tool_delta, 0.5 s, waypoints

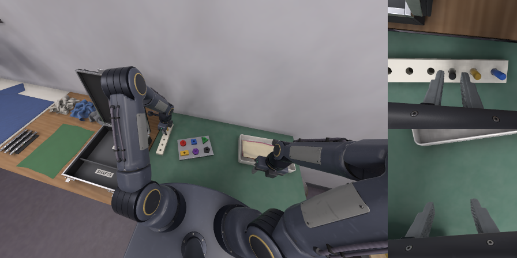R 316 621 190, 0 100 0, 97 0 -24, 54. L -192 705 493, -20 98 5, 25 0 97, 24. Base. Head 14 54. Camera 1577, 0 81 58, 100 0 0

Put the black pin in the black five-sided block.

R500500500 L495500522499500499500 B500500500 E500499
